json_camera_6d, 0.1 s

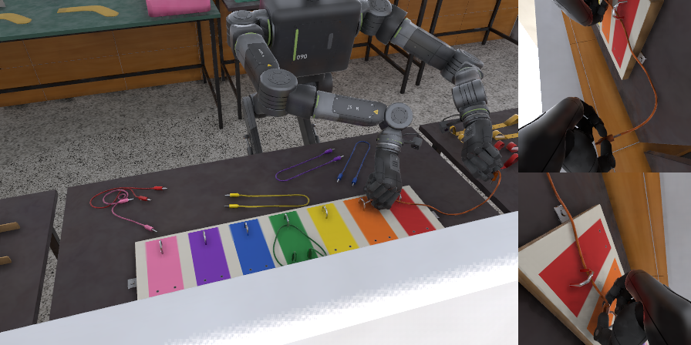R 279 78 1012, -51 74 44, 26 62 -74, 1, tips 18 34 106, 19 56 108, 6 44 66, -10 41 59, -22 40 53. L 562 12 945, 56 80 -19, 77 -43 48, 1, tips 18 -34 107, 19 -55 108, 7 -45 63, -10 -43 55, -22 -42 50. Base. Camera 748, -1 -76 -65
{"right": {"position": [0.279, 0.078, 1.012], "rotation": [0.816, 0.261, 0.516, 0.265, 0.624, -0.735], "gripper": 0.001, "thumb": [0.018, 0.034, 0.106], "index": [0.019, 0.056, 0.108], "middle": [0.006, 0.044, 0.066], "ring": [-0.010, 0.041, 0.059], "little": [-0.022, 0.040, 0.053]}, "left": {"position": [0.562, 0.012, 0.945], "rotation": [-0.307, 0.415, 0.857, 0.766, -0.426, 0.481], "gripper": 0.001, "thumb": [0.018, -0.034, 0.107], "index": [0.019, -0.055, 0.108], "middle": [0.007, -0.045, 0.063], "ring": [-0.010, -0.043, 0.055], "little": [-0.022, -0.042, 0.050]}, "base": [0.000, 0.000, 0.000]}

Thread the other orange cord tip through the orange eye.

{"right": {"position": [0.263, 0.081, 1.012], "rotation": [0.816, 0.262, 0.516, 0.263, 0.626, -0.734], "gripper": 0.000, "thumb": [0.018, 0.037, 0.105], "index": [0.019, 0.053, 0.107], "middle": [0.006, 0.044, 0.066], "ring": [-0.010, 0.041, 0.059], "little": [-0.021, 0.041, 0.053]}, "left": {"position": [0.562, 0.012, 0.945], "rotation": [-0.307, 0.415, 0.856, 0.766, -0.426, 0.481], "gripper": 0.001, "thumb": [0.018, -0.041, 0.103], "index": [0.020, -0.049, 0.104], "middle": [0.007, -0.045, 0.063], "ring": [-0.010, -0.044, 0.055], "little": [-0.022, -0.042, 0.050]}, "base": [0.000, 0.000, 0.000]}
